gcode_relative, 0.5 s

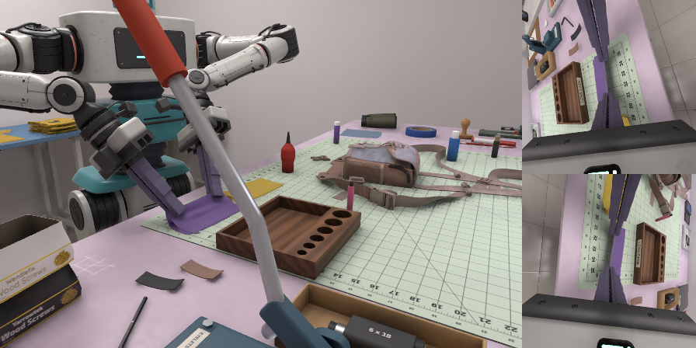R 509 -198 29, 47 41 -78, 82 11 56, 2. L 494 -93 30, 57 -27 -78, -82 -11 -56, 2. Base. Camera 1060 -542 291, -66 69 -30, 72 70 0

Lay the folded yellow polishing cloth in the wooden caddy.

T1 G91 G1 X-4.3 Y-1.2 Z2.1 A0.0 B0.0 C0.0 S17.9
T2 G91 G1 X-4.4 Y0.0 Z2.0 A0.0 B0.0 C0.0 S17.9
